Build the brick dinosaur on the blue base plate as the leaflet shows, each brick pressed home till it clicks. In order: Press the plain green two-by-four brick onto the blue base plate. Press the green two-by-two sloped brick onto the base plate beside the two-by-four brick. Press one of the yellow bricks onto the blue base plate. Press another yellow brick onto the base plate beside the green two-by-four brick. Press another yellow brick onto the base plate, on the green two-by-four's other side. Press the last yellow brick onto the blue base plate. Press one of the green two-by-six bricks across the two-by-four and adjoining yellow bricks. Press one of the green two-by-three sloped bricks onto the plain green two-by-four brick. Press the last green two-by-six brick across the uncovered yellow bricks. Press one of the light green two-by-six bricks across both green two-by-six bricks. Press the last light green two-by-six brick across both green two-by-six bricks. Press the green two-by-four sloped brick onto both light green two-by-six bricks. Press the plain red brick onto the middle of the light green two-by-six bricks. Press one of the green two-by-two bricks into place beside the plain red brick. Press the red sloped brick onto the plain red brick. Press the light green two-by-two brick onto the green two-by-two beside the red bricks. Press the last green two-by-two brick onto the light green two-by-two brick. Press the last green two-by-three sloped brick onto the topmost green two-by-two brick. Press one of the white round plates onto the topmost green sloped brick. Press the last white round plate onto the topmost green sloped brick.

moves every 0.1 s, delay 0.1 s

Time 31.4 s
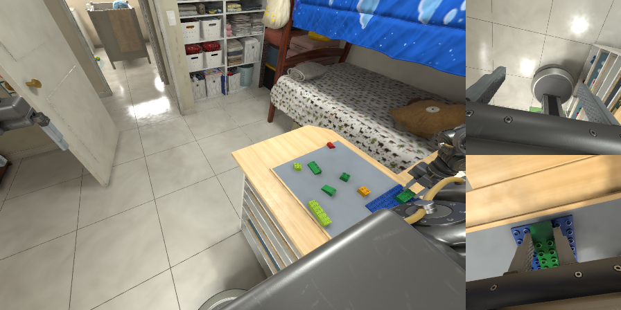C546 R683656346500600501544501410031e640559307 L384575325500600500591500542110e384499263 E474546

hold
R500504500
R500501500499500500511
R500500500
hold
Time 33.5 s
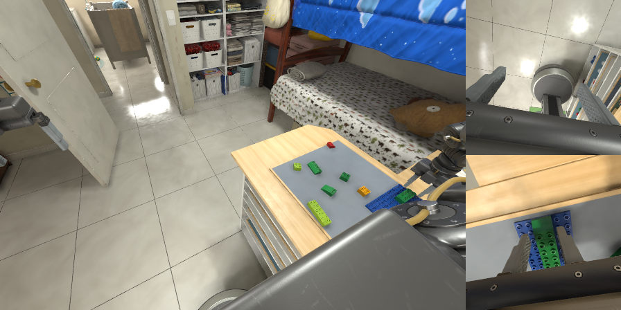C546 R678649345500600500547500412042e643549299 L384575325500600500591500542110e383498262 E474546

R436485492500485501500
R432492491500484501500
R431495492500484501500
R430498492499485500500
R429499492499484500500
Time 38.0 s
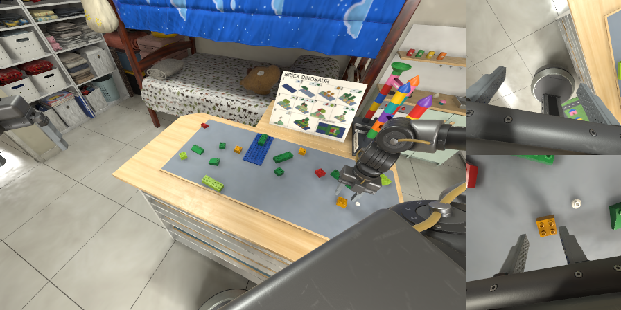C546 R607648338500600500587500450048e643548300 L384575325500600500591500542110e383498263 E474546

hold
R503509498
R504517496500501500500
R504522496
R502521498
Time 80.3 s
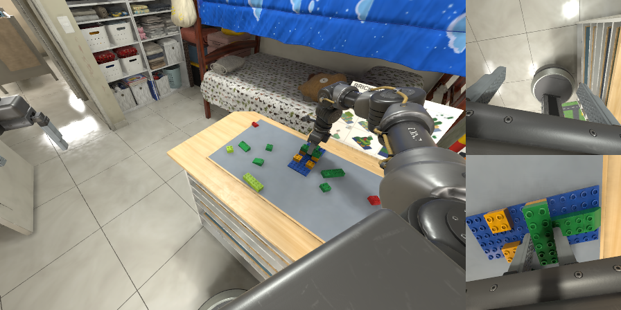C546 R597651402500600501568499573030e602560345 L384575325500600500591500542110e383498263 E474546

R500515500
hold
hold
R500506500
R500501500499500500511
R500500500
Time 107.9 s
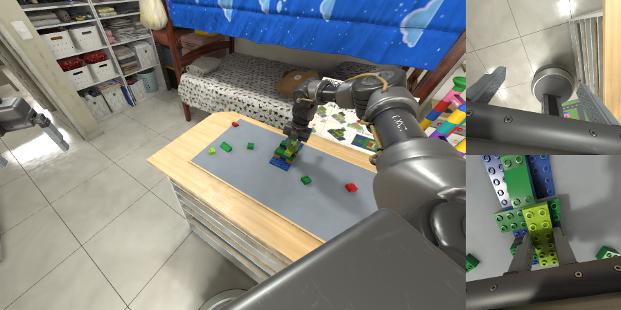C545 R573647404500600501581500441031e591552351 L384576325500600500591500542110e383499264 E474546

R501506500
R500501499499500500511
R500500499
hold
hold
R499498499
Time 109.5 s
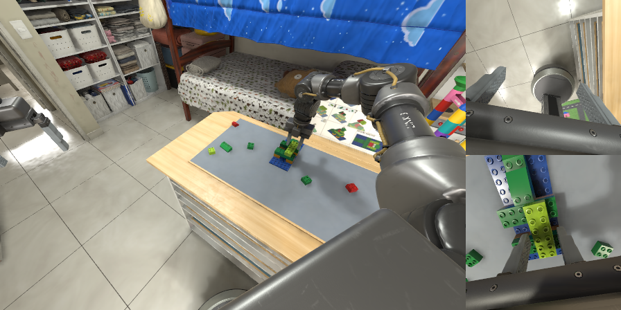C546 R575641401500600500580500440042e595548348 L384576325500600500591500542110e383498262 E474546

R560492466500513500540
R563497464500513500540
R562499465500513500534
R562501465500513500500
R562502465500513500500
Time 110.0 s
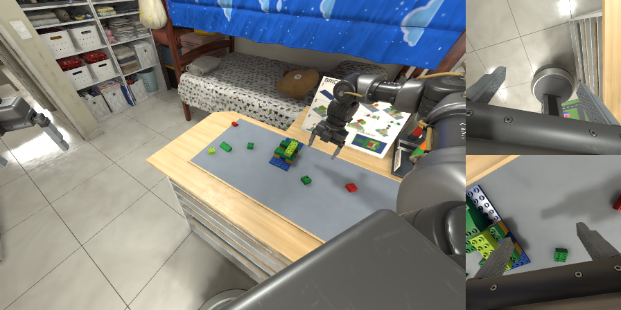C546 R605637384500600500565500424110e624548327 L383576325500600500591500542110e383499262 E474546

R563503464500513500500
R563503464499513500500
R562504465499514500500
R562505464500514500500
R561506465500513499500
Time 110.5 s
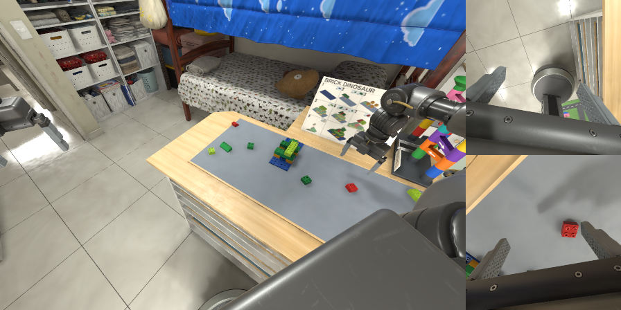C546 R632639368500600500548500412110e637553311 L383576325500600500591500542110e383499262 E474546

R563507464500513499500
R562507465500513499500e512499474 Le500501500
R563508464500514500500e510492478
R563508465500513499500
R562508466500513500500
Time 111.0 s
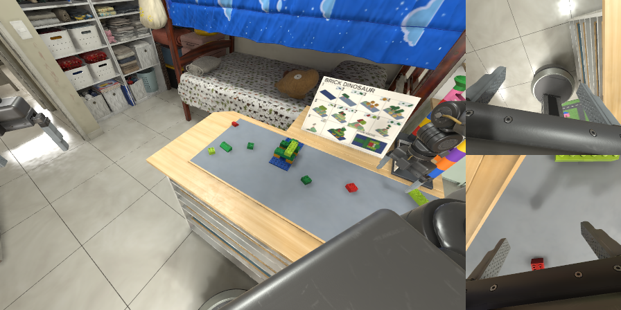C546 R664643349499600500525500403110e645554294 L383576325500600500591500542110e383499262 E474546

R556510468500512499500
R549512473500510499500
R535512481500507499500
R522510488500505500500
R510506494
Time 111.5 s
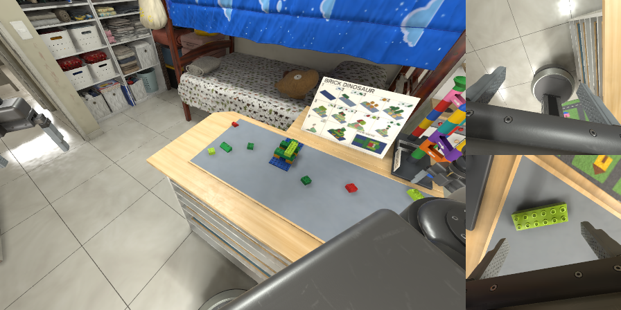C546 R687648336500600500509500400110e644555297 L383576325500600500591500542110e382499262 E474546

hold
hold
hold
R500509506
R501517512
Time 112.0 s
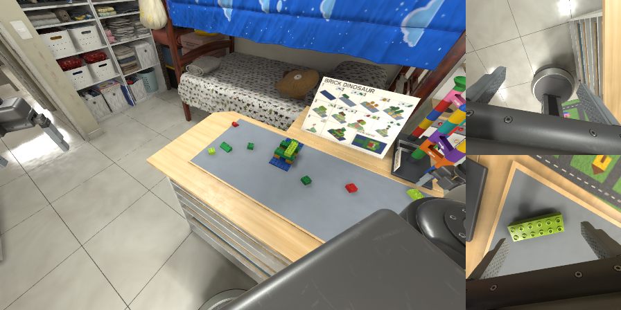C546 R689649335500600500507500400110e644556298 L384576325500600500591500542110e383499263 E474546

R500522511500499499500
R500520505
R500515500500500500500
R499509499
hold
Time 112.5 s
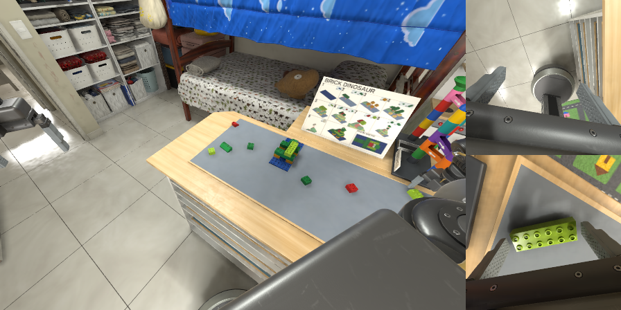C546 R689658338500600500508500400110e641558303 L384576325500600500591500542110e383499262 E474546

hold
hold
R500500500500500500473
hold
hold
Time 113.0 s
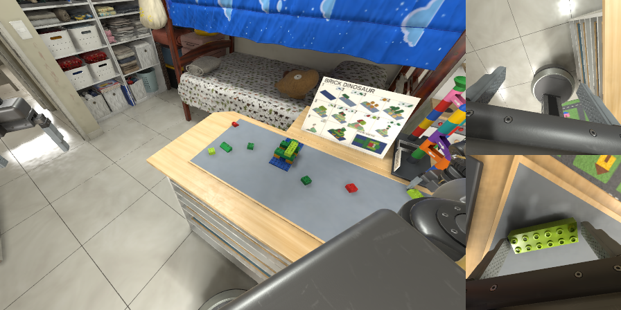C546 R689659338500600500508500400100e641558303 L384576325500600500591500542110e383499262 E474546

hold
hold
hold
R501489500
R498479501500501499500
R482470503500506500500
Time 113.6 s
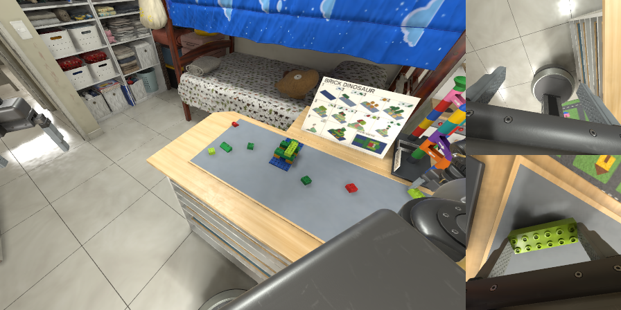C546 R689655338501600500507500400094e642557302 L383576325500600500591500542110e383499262 E474546

R461468506500511501500
R444468509500515501500e516489463
R437471511500517500500e511487471 Le500499500
R432475513500519500500e505484485 Le501499500
R430480514499521500500e502484496
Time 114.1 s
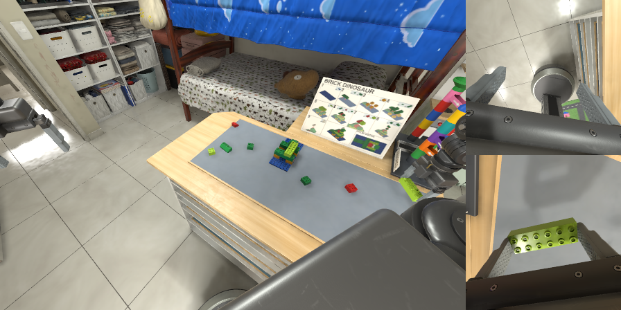C546 R665641343501600501483501401094e647552288 L383576325500600500591500542110e383499263 E474546

R434486513499520501500e498486505
R441491511500517501500e496488511 Le500500499
R456498507500513501500e496491510
R469503505500509501500
R484504502
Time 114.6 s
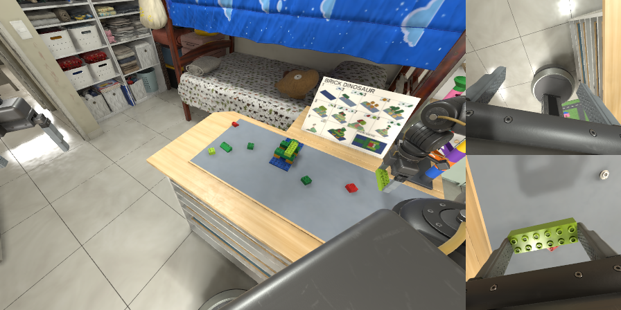C546 R641637348501600500459501409094e646546292 L384576325500600500591500542110e383498262 E474546

hold
hold
hold
R500500500 B500500501
B500500508
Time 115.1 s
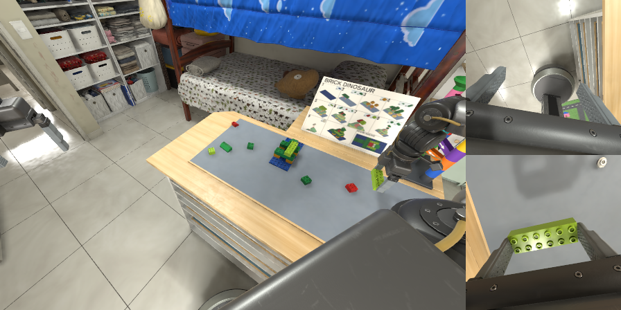C546 R639638348500600500458500409094e646547292 L384576325500600500591500542110e383498262 E474546

B500500521
L499500499 B500500537
R498499500 B500500551
R497498501 L497501498 B500500563
B500500570
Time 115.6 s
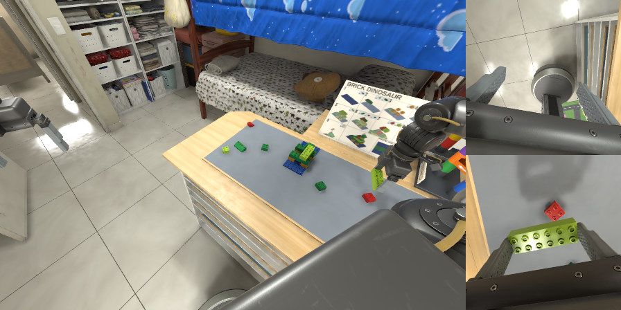C546 R639638348500600500458500409094e646547292 L383576325500600500591500542110e383498262 E474546

L499500499 B500500575
R499500500 B500500575
B500500572
B500500565
R501500499 B500500556
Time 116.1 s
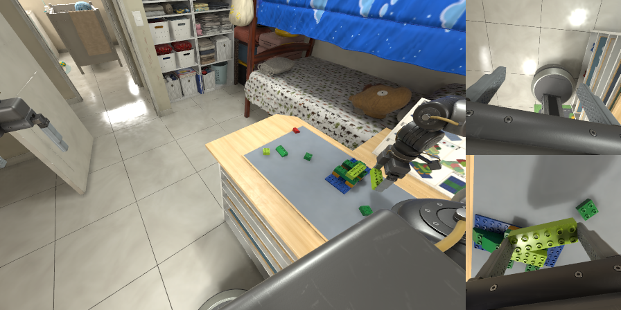C546 R639638349501600500458500409094e646547293 L383576325500600500591500542110e383498262 E474546

B500500545
B500500531
R502500499 L501499501 B500500514
R502500498 L502499502 B504500503
B513500499
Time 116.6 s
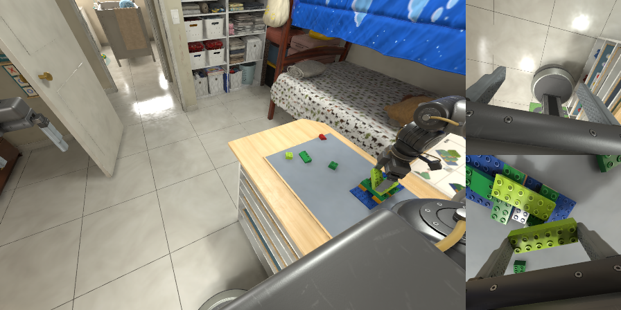C546 R639637349501600500458500409094e646547293 L383576325500600500591500542110e383498263 E474546

B526500499
B537500499
R497500504499500500500 B546500500
B555500500
B562500500
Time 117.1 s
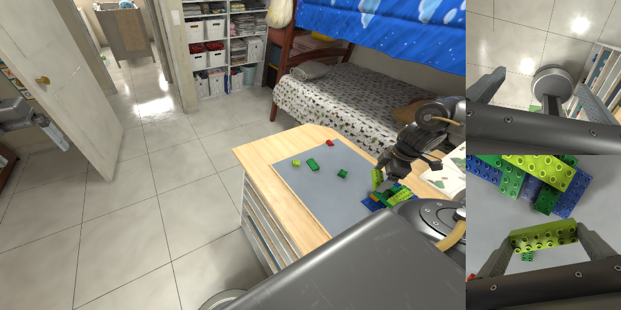C546 R639637348500600500458500409094e646547292 L383576325500600500591500542110e383498263 E474546

B567500500
R500501501 B568500500
B569500500
L499501500 B567500500
B565500500
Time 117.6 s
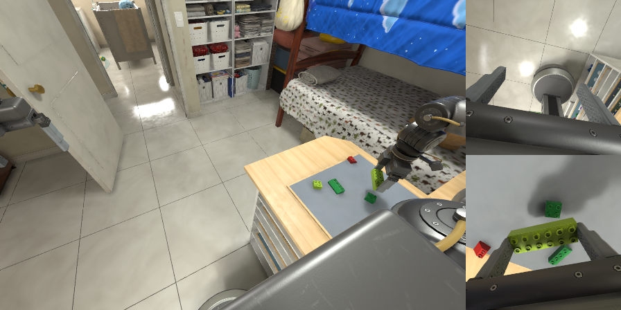C546 R639638348500600500458500409094e646547292 L384576325500600500591500542110e383498262 E474546

B558500500
B550500500
B541500500
B531500500
B520500500
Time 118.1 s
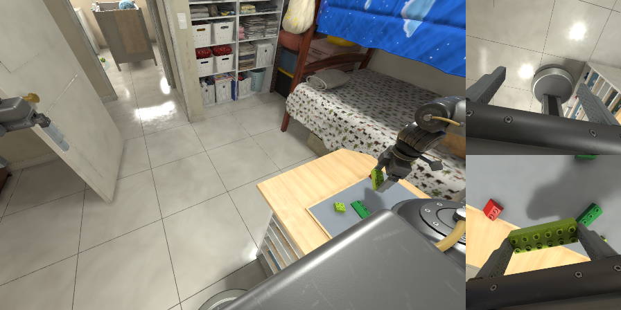C546 R640638348500600500458500409094e647547290 L384576325500600500591500542110e384498260 E474546

B508500499
B501500494
B499500485
B500500474
R501500500 L501500502 B500500463
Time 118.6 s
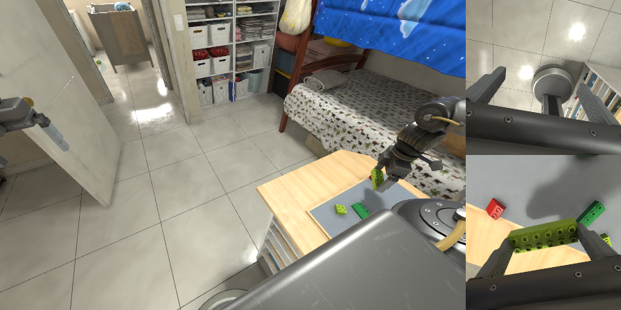C546 R639637349500600500458500409094e646547293 L383576325500600500591500542110e383499263 E474546

B500500454
B500500444
R502500498 L502499499 B500500437
B500500430
B500500425
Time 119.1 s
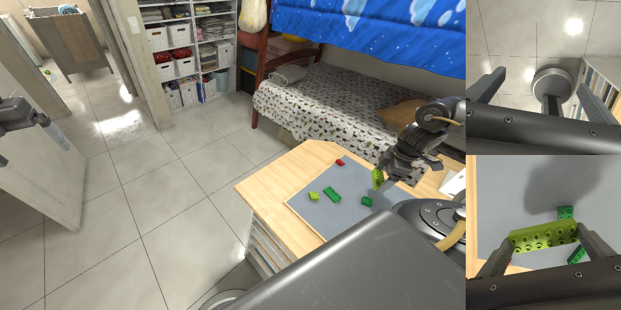C546 R640638348500600500458500409094e646547292 L384576326500600500591500542110e383499263 E474546

B500500421
L500500500 B500500417
R501500499 B500500416
B500500418
B500500418
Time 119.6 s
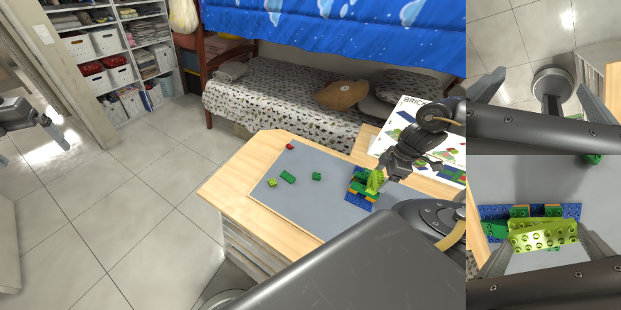C546 R640638348500600500458500409094e646546292 L384576325500600500591500542110e383499263 E474546

B500500421
R499499500 L499500500 B500500425
B500500431
R499499500 B500500439
B500500448
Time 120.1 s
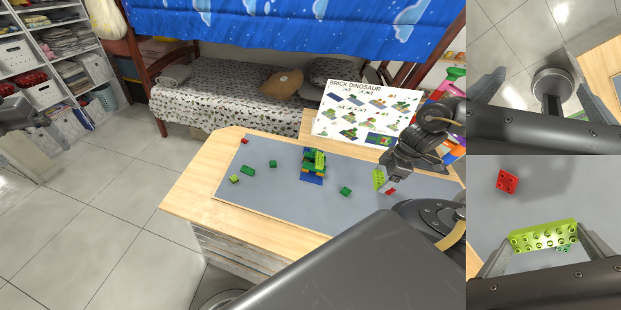C546 R640638348500600500458500409094e646546292 L384576326500600500591500542110e383499263 E474546

R498499500 B500500456
L498500499 B500500467
B500500478
R499499501 L498500498 B500500489
R498499501
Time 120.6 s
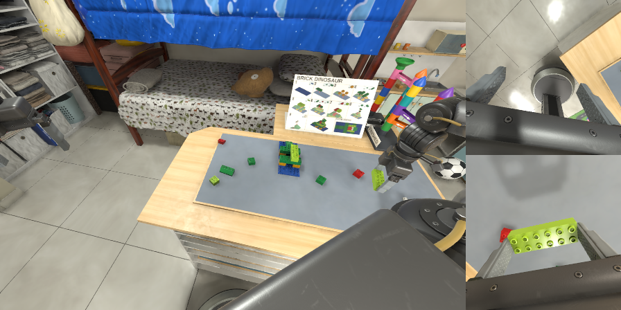C546 R640638348500600500458500409094e646547292 L384576325500600500591500542110e383499263 E474546

hold
hold
R500500500
hold
hold
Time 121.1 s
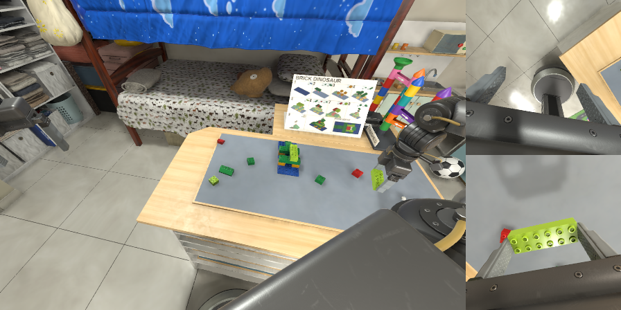C546 R639638348500600500458500409094e646547292 L384576325500600500591500542110e383498262 E474546

hold
R498499501
R491499505500499500500
R481499512
R466498522500497500500
R453497530500496500500
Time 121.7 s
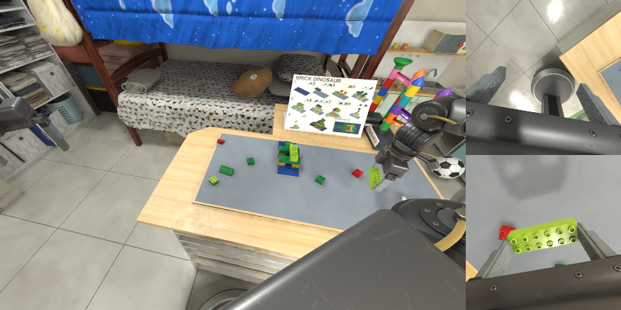C546 R636637350500600500459500409094e645547295 L384576325500600500591500542110e383499263 E474546

R443497536500495500500
R440498537500495500500
R443499535500496500500e472514546
R447499533500496500500e470506543 Le500499500
R448499533500496500500e467498541
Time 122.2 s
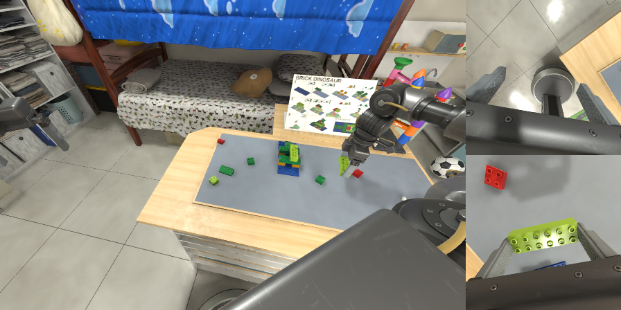C546 R609637368500600500466500406094e633556318 L384576325500600500591500542110e383499262 E474546

R443498535501495500500e460493545 Le501501499
R439499538500495500500e453488547
R437501540500495500500e446483547
R441503538500495500500e443481542
R446504534501495500500e446487534
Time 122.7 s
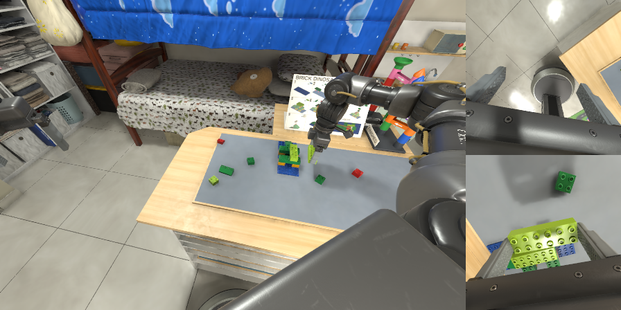C546 R581636386500600499473499404094e609549340 L384575325500600500591500542110e383498262 E474546

R457506527501496500500
R470509518
R483508511
R493506504
hold
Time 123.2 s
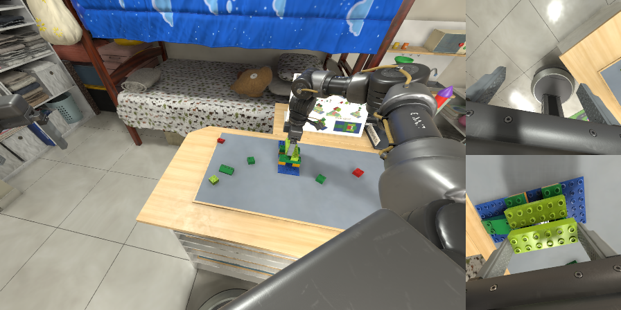C546 R565639397500600500478500403094e595548348 L384574325500600500591500542110e384498262 E474546

hold
hold
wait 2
R501500500
hold
hold
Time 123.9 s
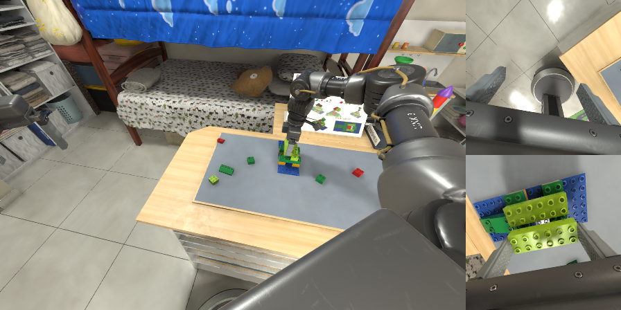C546 R565639397500600500478500403094e595548348 L384574325500600500591500542110e384498262 E474546

hold
R500501501500499500500
R500503503
R500509502500499500500
R501514501
R502515499
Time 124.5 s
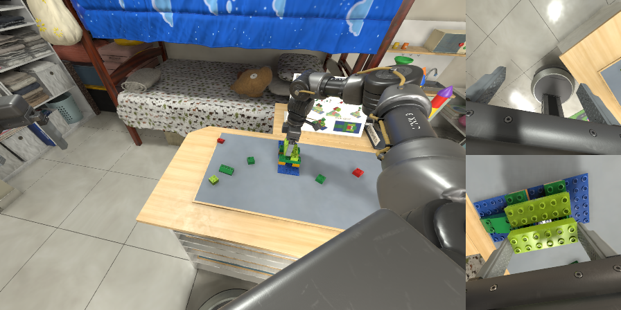C546 R565641398500600500479500402094e594550349 L384574325500600500591500542110e384498262 E474546

R502513500
R501508500
hold
hold
R500501499
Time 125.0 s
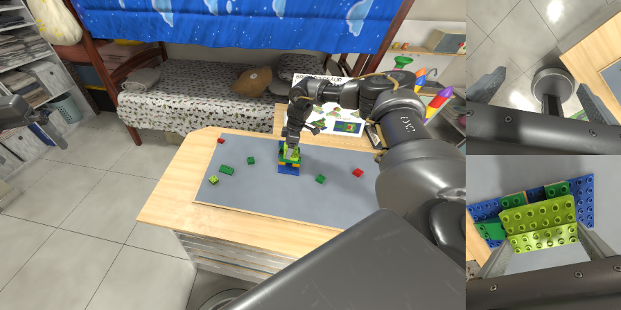C546 R566645398500600500479500402094e594552349 L384574325500600500591500542110e384498262 E474546

R501501499
R501502500
R501505500
R500509500
R500512500
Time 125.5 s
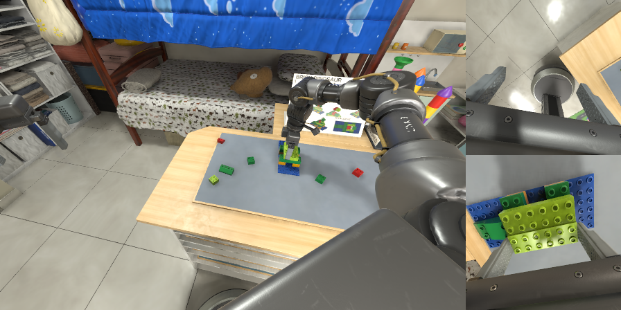C546 R566645398500600501479500402094e594552349 L384574325500600500591500542110e384498263 E474546

R500515500
hold
hold
R501506500
R501501500499500500511
R501500500
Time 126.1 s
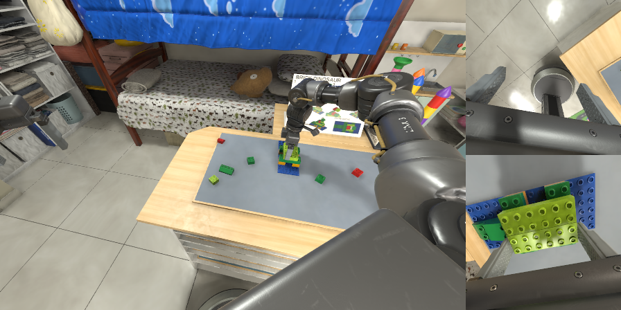C546 R566646398500600501479501402095e594553349 L384575325500600500591500542110e384498263 E474546

hold
hold
hold
hold
hold
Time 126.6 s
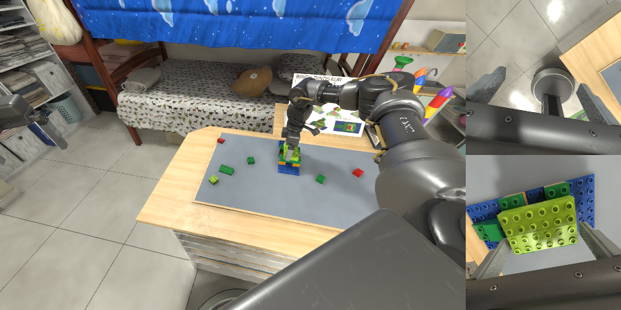C546 R566646398500600500479500402106e593553349 L384574325500600500591500542110e384498262 E474546

hold
R500490500
R497480499501498500500
R482474495501490500500
R465477490500481500474
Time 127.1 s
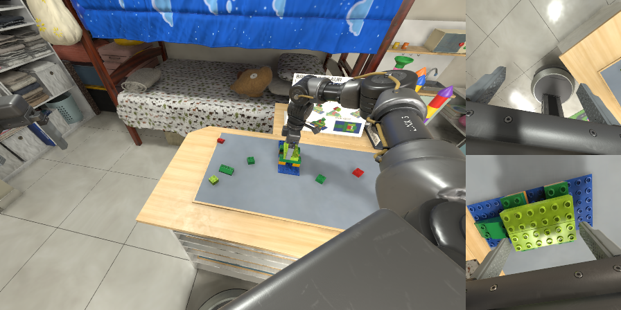C546 R566643397500600500479500402106e594551348 L384574325500600500591500542110e384498262 E474546

R448485486500472499500e474485509
R439494485500466499500
R434501483500464500500
R434505483499464500500
R435506483500464500500
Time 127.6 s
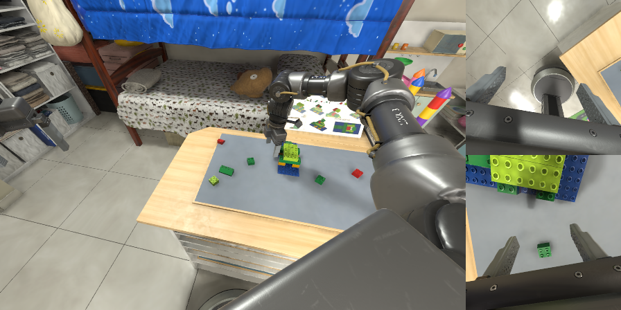C546 R539638391500600500530500404080e579547354 L384576325500600500591500542110e383498262 E474546

R436508483500464500500
R436510483500464501500e450500505
R436512483499465501500
R443514485500469500500
R450515487500473500500
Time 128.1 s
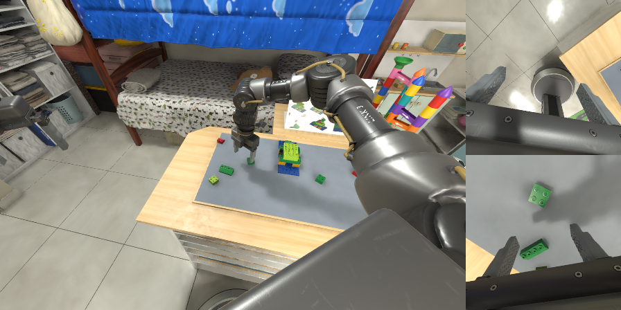C546 R508642384500600500578500438080e554547356 L384574325500600500591500542110e384498262 E474546

R466515491500481500500
R479513495500488500500
R491508497
R497504499
R500500500500500501500
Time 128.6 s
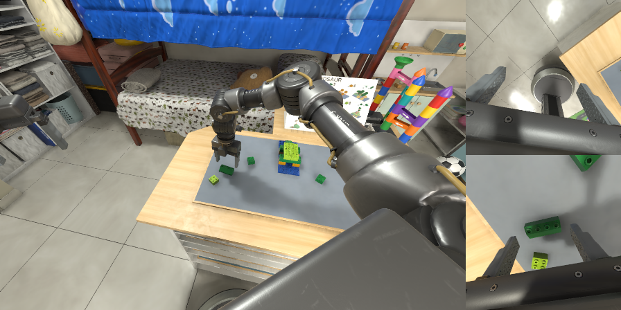C546 R495648380501600500591499459080e543550355 L384575325500600500591500542110e384498262 E474546

hold
hold
R500508499
R499517498
R499523498
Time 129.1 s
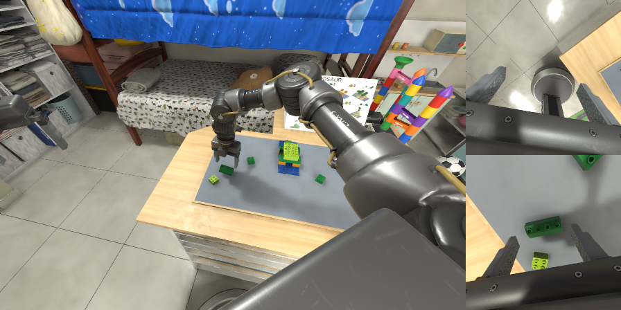C546 R495649380500600500591500459080e543552356 L384575325500600500591500542110e384498262 E474546

R499520499
R500515500
R501509500
R501504500
hold
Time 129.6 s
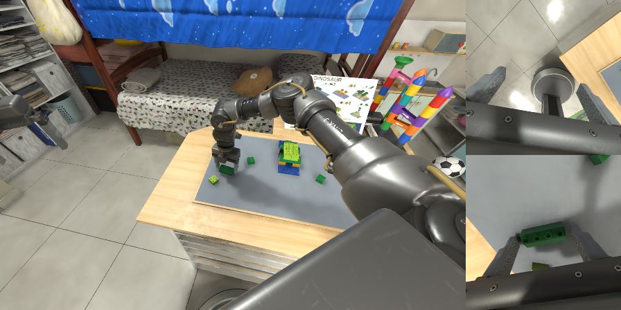C546 R495657380500600500591500459080e542557355 L384575325500600500591500542110e384498262 E474546

hold
R500500500500500500471
hold
hold
hold
hold
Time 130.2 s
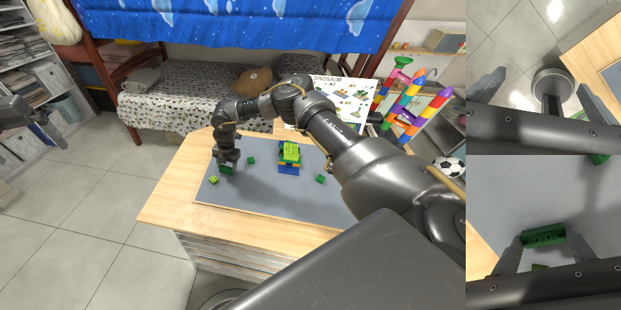C546 R495657380500600500591500459063e542557355 L384575325500600500591500542110e384498262 E474546

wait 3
R500489500
R502479501500502500500
R513471504501514500500
R527472507500528500500
R538475512500541500500e538486504
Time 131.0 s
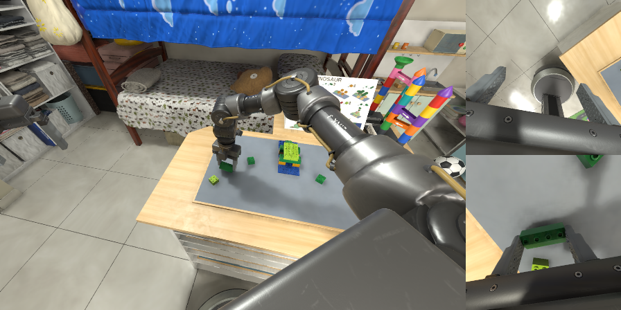C546 R498650381500600501586500449062e549552356 L384575325500600500591500542110e384498262 E474546

R543481514499546500500
R545485516500550500500
R545488515500550500500
R545490514500550500500e535493497
R545490514499549500500e530491496
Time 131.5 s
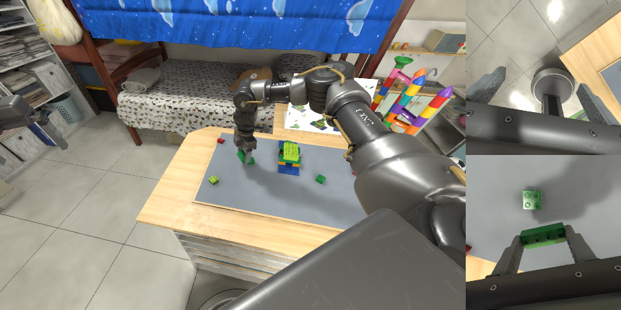C546 R518641387500600501525501403062e567549356 L384575325500600500591500542110e384498262 E474546

R545491515499549500500e530491496
R545492515500550499500e529494495
R546493515500551499500e529496494
R545494514500550499500e526500494
R545493515500550500500e523497494
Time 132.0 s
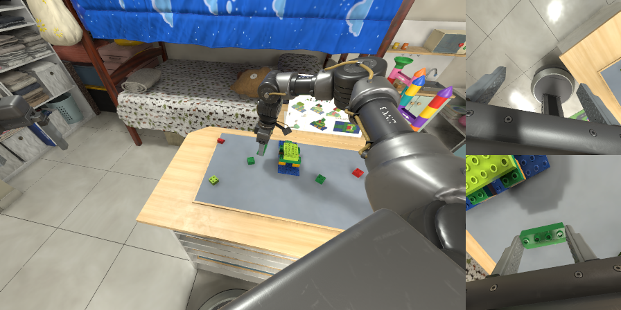C546 R540637394500600500446500416062e581546353 L384574325500600500591500542110e384497262 E474546

R545495515500550500500e522498494
R545497514500549500500e520501494
R545499514500549500500e519505494
R541500513500545500500
R536503512500540499500
